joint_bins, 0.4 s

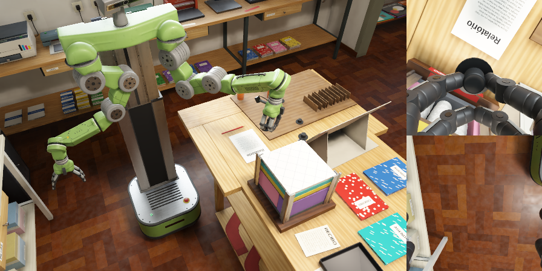R joints 80 -66 90 60 153 90 -17, 128 -473 806, 2 -14 -99, 0 99 -14, 126, tips 18 -74 147, 18 74 147, -18 74 147, -18 -74 147. L joints 35 23 83 7 69 -156 -30, 496 479 1093, -1 -5 -100, -46 89 -4, 16, tips 18 15 146, 18 -16 146, -18 -6 143, -18 6 143. Torso joints 745. Base. Camera 1333 -159 2070, -67 25 -70, 40 91 -6

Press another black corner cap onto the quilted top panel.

128 129 127 127 128 127 128 255 128 128 128 128 128 128 128 128 128 128 128 128 93 166 92 132 126 124 168 2 128 128 128 128 128 128 128 128 128 128 128 128 129 128 128 128
